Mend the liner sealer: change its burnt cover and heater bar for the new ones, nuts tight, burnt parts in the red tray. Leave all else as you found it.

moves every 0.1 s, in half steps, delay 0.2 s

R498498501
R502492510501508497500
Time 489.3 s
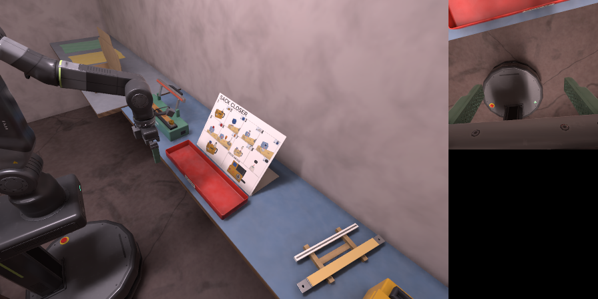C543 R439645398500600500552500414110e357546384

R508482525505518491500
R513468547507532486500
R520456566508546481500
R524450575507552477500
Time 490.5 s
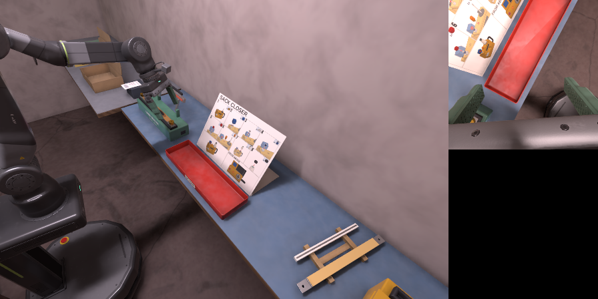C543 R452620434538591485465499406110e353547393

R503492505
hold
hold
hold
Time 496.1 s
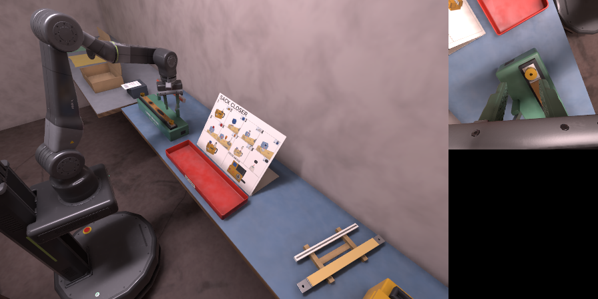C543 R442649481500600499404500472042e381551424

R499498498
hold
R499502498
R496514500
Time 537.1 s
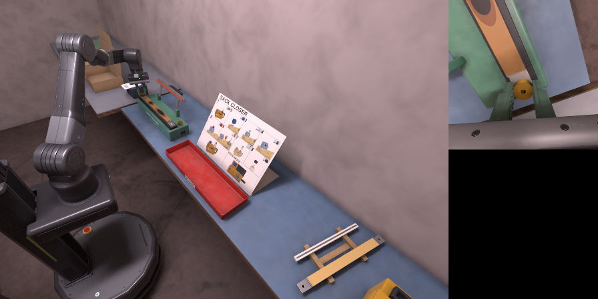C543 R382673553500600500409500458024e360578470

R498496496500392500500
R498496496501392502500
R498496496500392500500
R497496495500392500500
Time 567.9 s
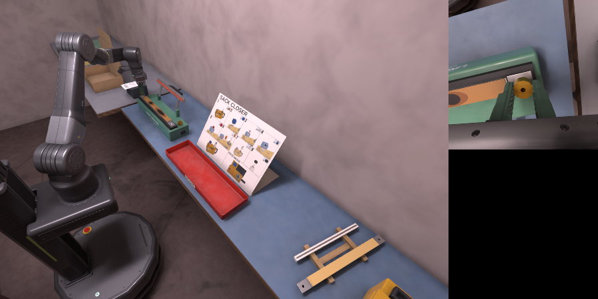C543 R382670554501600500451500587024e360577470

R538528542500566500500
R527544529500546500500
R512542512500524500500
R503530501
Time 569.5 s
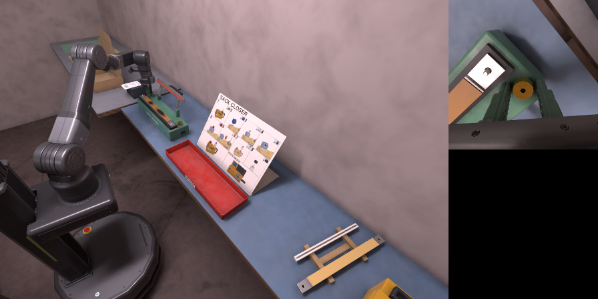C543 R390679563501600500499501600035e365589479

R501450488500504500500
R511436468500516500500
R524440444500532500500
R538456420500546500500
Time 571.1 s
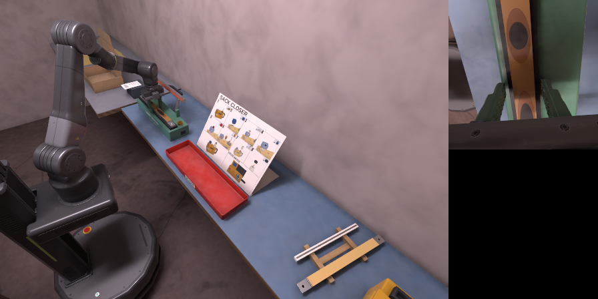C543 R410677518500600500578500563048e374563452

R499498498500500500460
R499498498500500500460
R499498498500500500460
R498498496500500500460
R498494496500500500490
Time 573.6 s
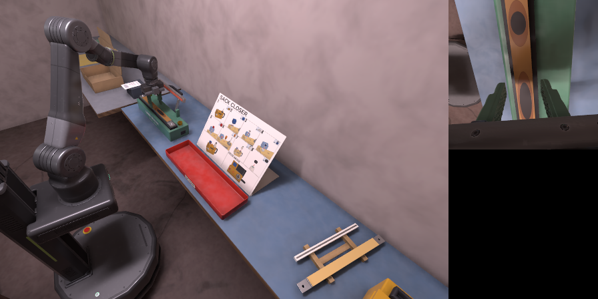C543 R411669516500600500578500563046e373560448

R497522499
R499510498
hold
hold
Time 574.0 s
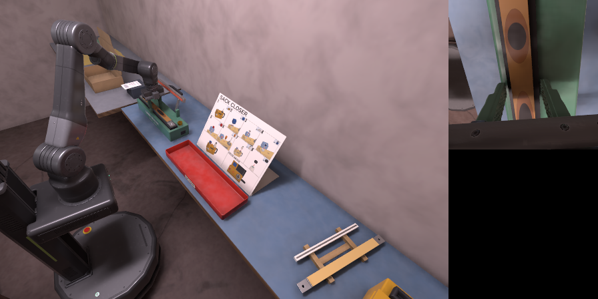C543 R410677518500600500578500563046e374564452

R499498498500500500460
R499498498500500500460
R499498498500500500460
hold
R499498498500500500490
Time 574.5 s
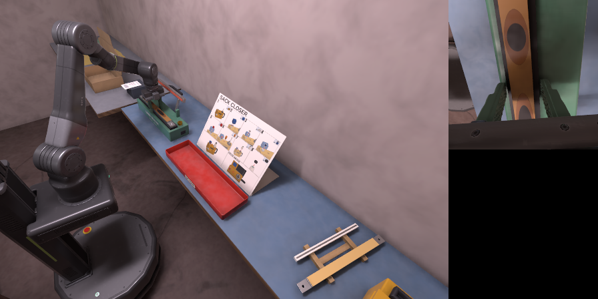C543 R410677519500600500578500563044e374564453

R499498498500500500490
R501498497502500499490
hold
hold
R499498498
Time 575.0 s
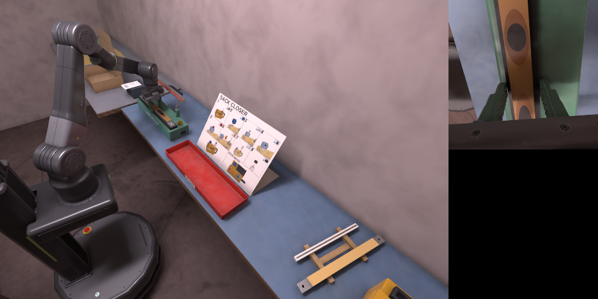C543 R410677519500600500578500563044e374564453

hold
R499498498500500500510
R499498498500500500504
hold
R498494496
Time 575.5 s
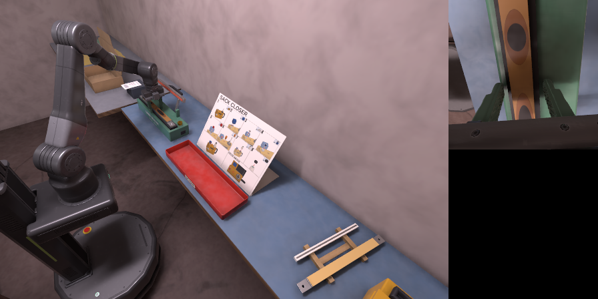C543 R410677519500600500577500563054e374564452

R500494496500500500460
R501496497500500500460
R499498498500500500469
hold
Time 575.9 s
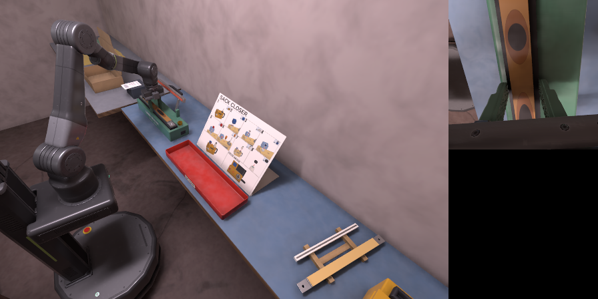C543 R410677518500600500577500563030e374564452

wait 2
R499478498
R501456497
R507442488
R516442473
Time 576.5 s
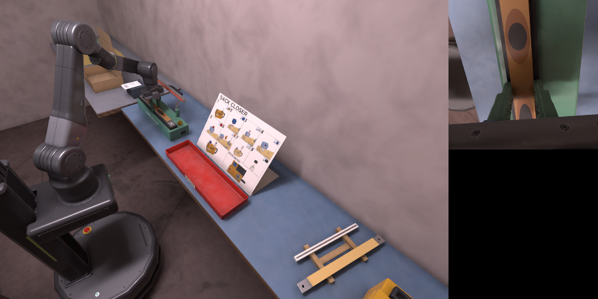C543 R410675519500600500578500563027e374563452

R532456447
R550474423
R557490411
R560500407500500500500
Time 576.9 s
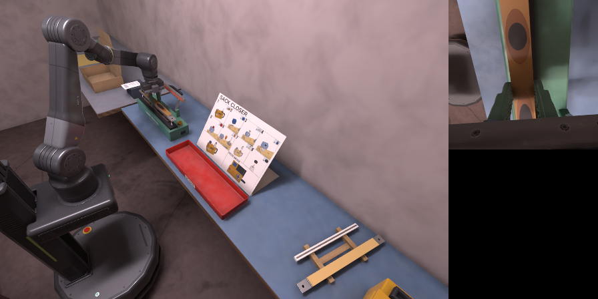C543 R414664513500600500577500563027e374558444

R560508407
R559510406
R559512406
R562514407
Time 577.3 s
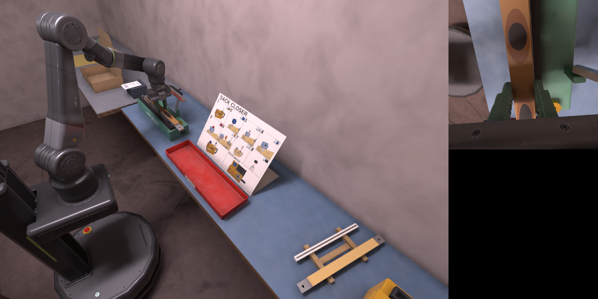C543 R427664493500600501577500563027e378554433

R560516407
R560516407
R561514409
R564514410
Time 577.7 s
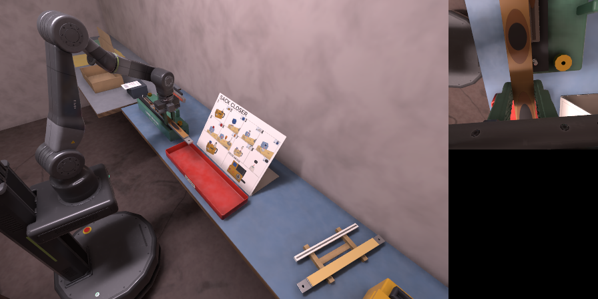C543 R440668473500600501577500563027e384552426

R565516412
R567516413
R571516416
R572516417
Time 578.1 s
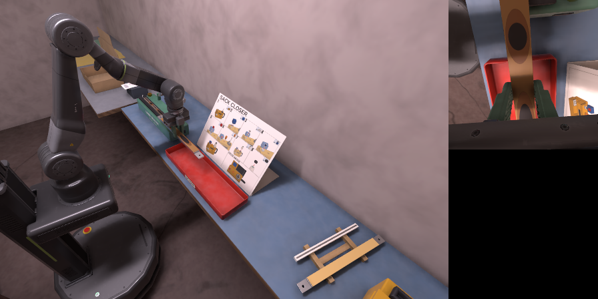C543 R454672453499600501577500563027e391553421

R572516419
R575514420
R577514424
R575514429
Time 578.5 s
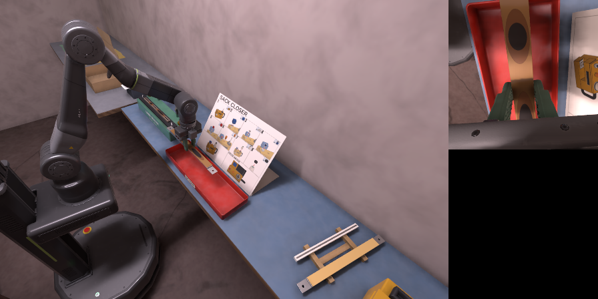C543 R470676435499600501577500563027e402556416

R562512444
R544508462
R520502482
R504498494
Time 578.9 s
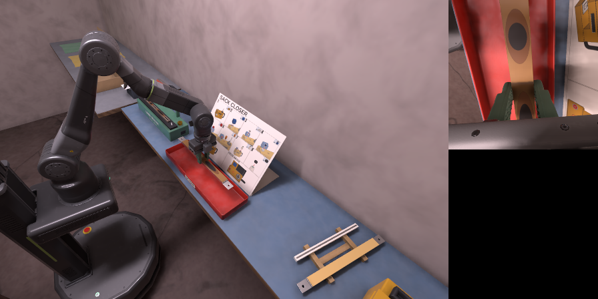C543 R486679420499600501577500563027e414562411

hold
hold
hold
hold
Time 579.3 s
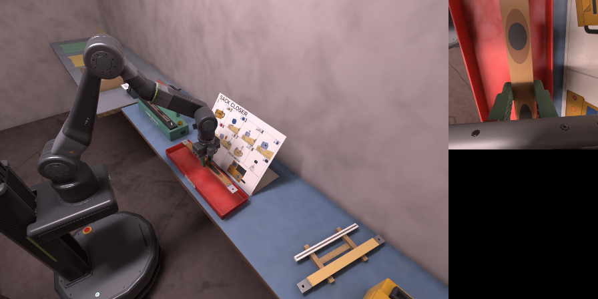C543 R488680417500600500577500563027e416563410

R497498504
hold
R497498504
hold
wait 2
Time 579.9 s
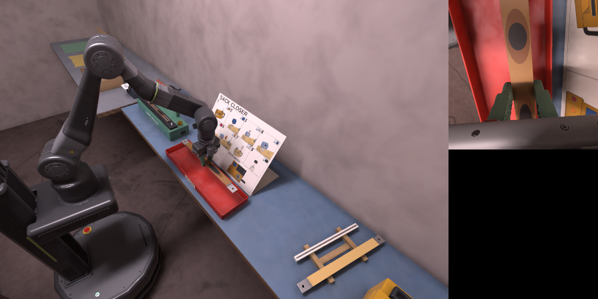C543 R488680418500600500577500563027e416563411

R507506488
R515520475
R516544477
R509562487
R502560495
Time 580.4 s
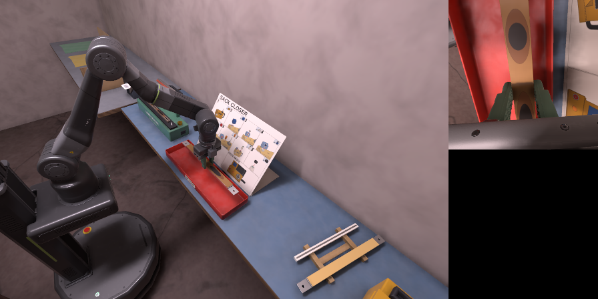C543 R490682416500600500577500563027e419564410

R497544499
R497530499
R498520501
R498510501
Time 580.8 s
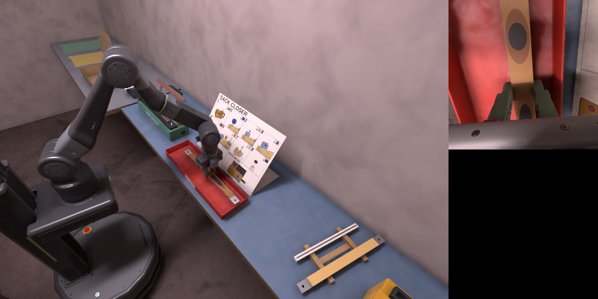C543 R491695414500600500577500563027e426570411

hold
hold
R498504501500500500511
hold
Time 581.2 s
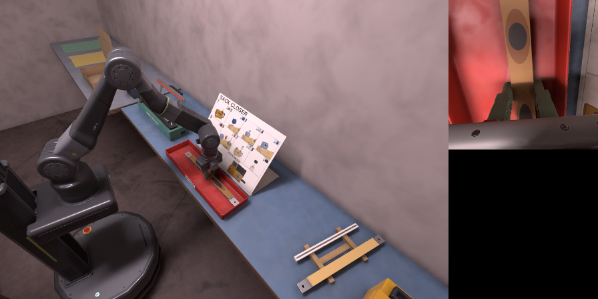C543 R492697414500600500577500563027e427572411

hold
hold
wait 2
R497488499
R497470499
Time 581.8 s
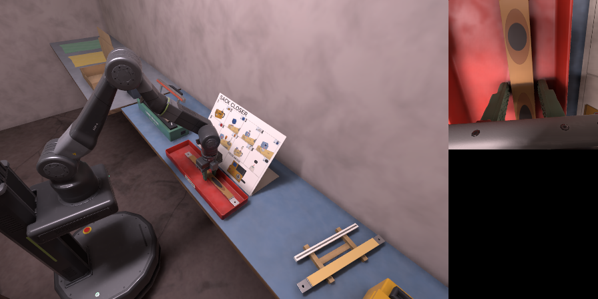C543 R492698414500600500577500563038e427572412

R496450502500500500497
R494436505
R484432518
R466434540
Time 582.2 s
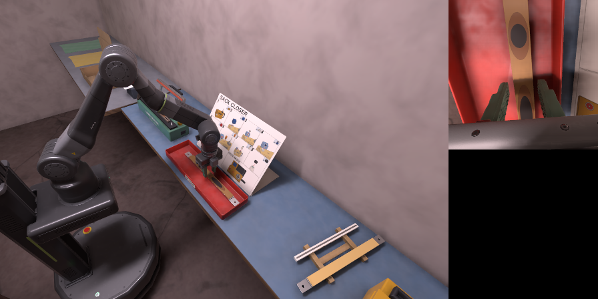C543 R491690414500600500577500563038e424569411

R449446562
R438460576
R435472582
R433480583
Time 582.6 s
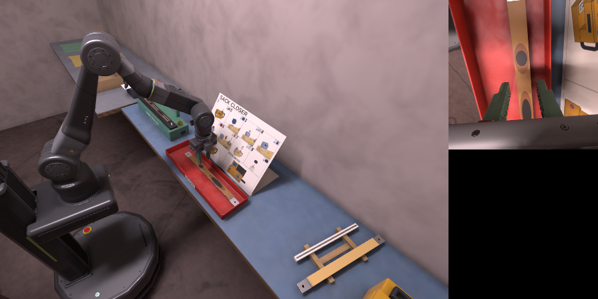C543 R483678424500600500577500563035e413561412

R433484583
R433486583
R432490581
R433492583
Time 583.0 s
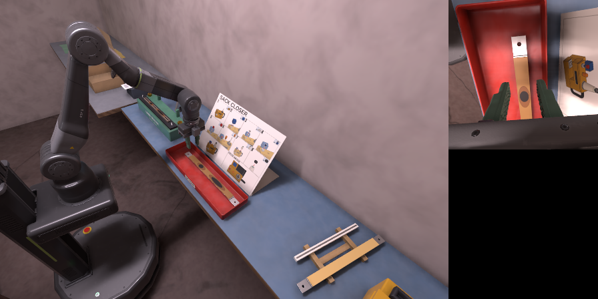C543 R469673443500600500577500563035e402557418

R433492583
R433492583
R433490583
R433490583
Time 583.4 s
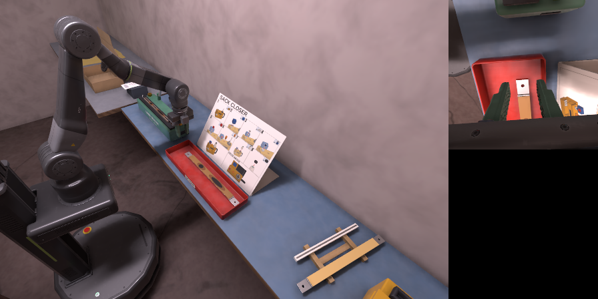C543 R455672461500600500577500563035e394555424

R433492583
R432492581
R434492580
R435492582
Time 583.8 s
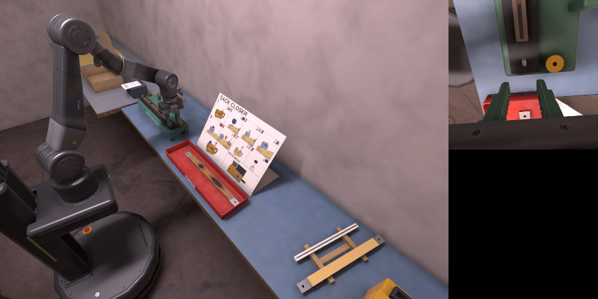C543 R440670480500600500577500563035e386555430

R433494583
R433496583
R435498582
R434502580
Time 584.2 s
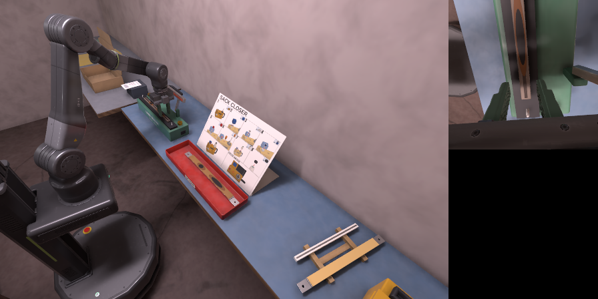C543 R426669498500600500577500563035e380556438

R439510573
R450522559
R469530537
R487530515
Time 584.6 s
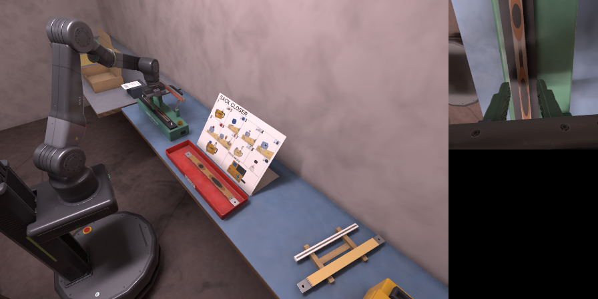C543 R412671516500600500577500563035e375560447

R498522501
R500510496
hold
hold
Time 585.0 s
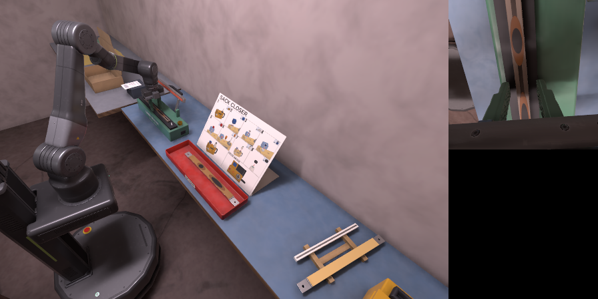C543 R410677519500600500577500563035e374564453

hold
hold
hold
R500498496
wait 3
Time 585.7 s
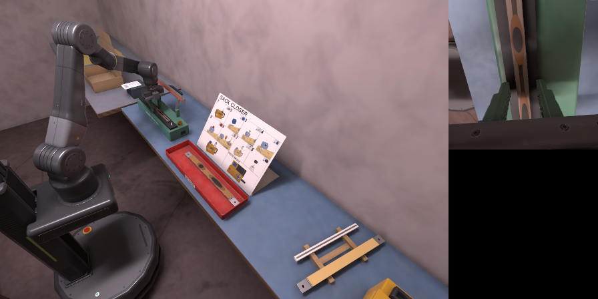C543 R410677519500600500577500563035e374564452

R501498497500500500464
hold
hold
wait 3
R499488498
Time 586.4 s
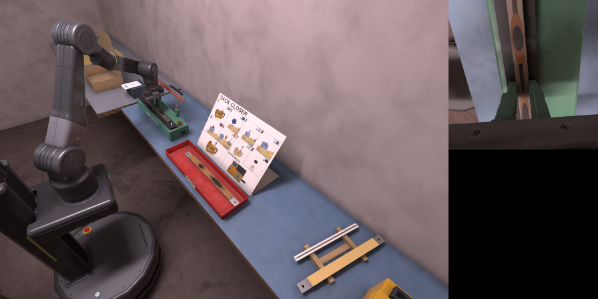C543 R410677519500600500577500563015e374564452

R499470498
R502458490
R509460476
R519472451
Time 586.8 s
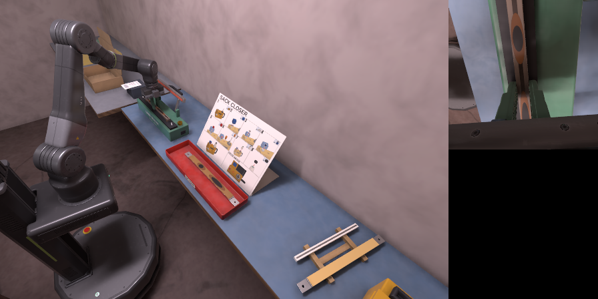C543 R410673519500600500577500563015e374563451

R529484426
R535494410
R540500406
R541506403
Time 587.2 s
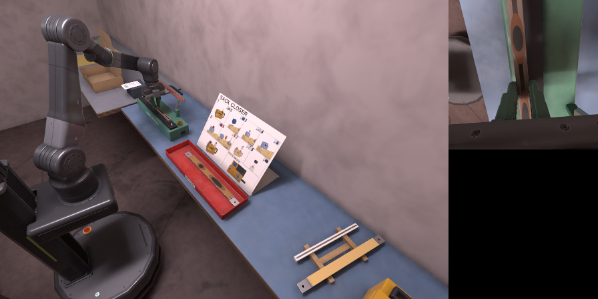C543 R415668507500600500577500563015e374558443

R541510403
R539510404
R539510404
R539512404
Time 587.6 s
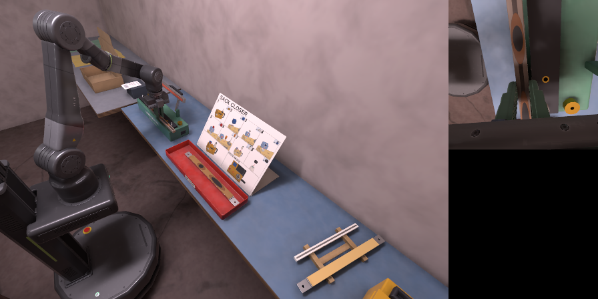C543 R424670486499600500577500563015e377553432

R540512406
R539512404
R539512404
R540512406
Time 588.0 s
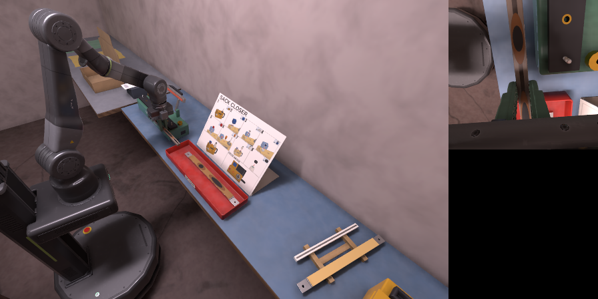C543 R432673465499600500577500563015e380551424

R539512409
R533510420
R525508440
R514504465
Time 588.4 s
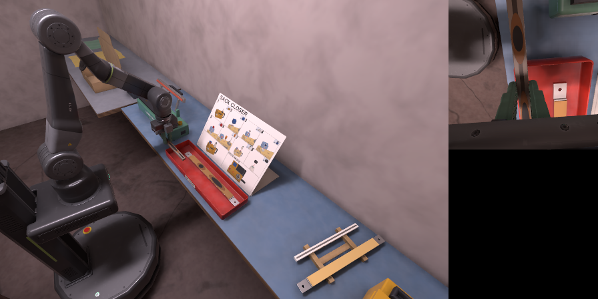C543 R441676445499600500577500563015e384550417

R504502485
hold
hold
hold
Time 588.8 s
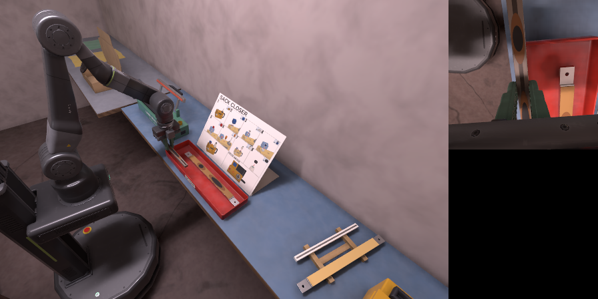C543 R443677439500600500577500563015e387550414

R500498500
hold
R500498500
hold
R498498501
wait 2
R519496484
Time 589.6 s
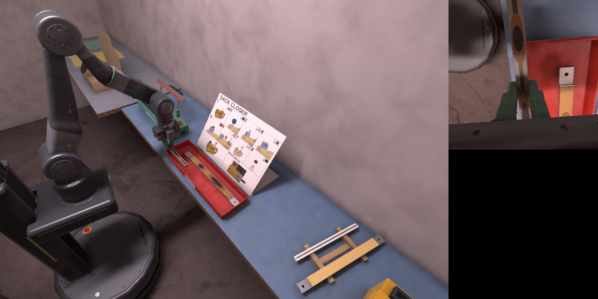C543 R444677439500600500577500563015e387550415

R541494465
R560492449
R574492441
R581494437
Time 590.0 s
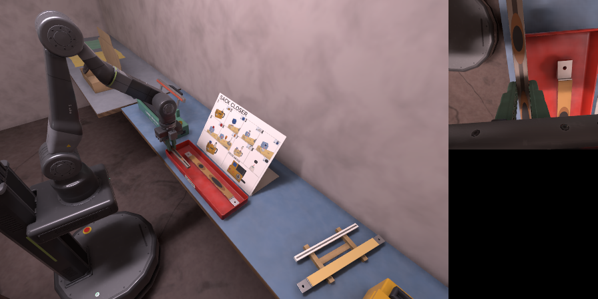C543 R448677436500600500577500563015e389550414

R582500435
R582508435
R577520437
R561540451
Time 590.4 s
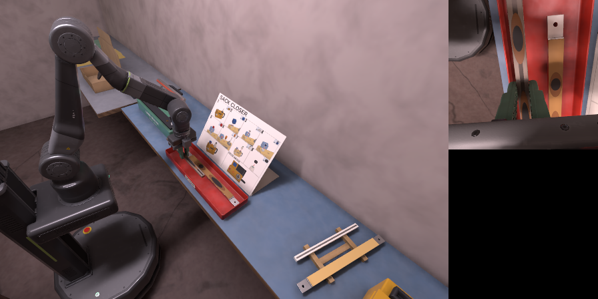C543 R465676422499600500577500563015e399553410

R540558468
R517562485
R505556496
R498542501
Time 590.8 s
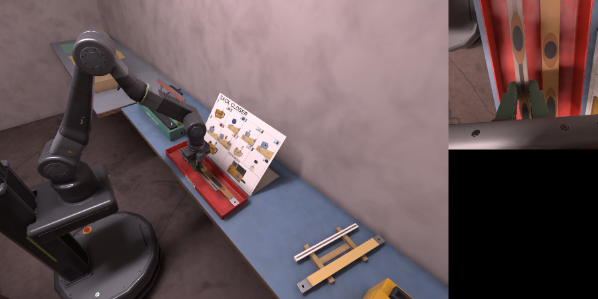C543 R479685411499600500577501563015e413561408

R496528502
R496512500
hold
hold
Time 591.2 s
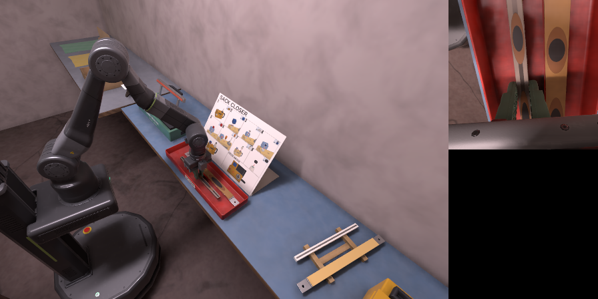C543 R480695411500600500577500563015e420565410

R497504499500500500512
hold
hold
hold
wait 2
